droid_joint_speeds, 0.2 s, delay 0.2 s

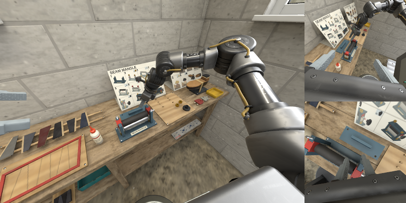R joints 111 25 -112 98 -51 10 -70, 600 -104 963, 22 34 -91, 84 -55 0, 35. L joints 168 73 -126 141 -34 23 -56, 374 212 1217, 42 -75 -51, -88 -47 -3, 110. Torso joints 671. Base. Head -17 40. Camera 131 -25 1377, 73 -22 -65, -29 -96 0

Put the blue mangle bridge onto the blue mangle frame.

[-0.06, -0.50, -0.48, -0.98, 0.30, 1.01, -1.26, 0.68, 0.00, 0.00, 0.00, 0.01, 0.00, 0.00, 0.00, 0.00, 0.001, 0.000, 0.000, 0.00, 0.00, 0.00]
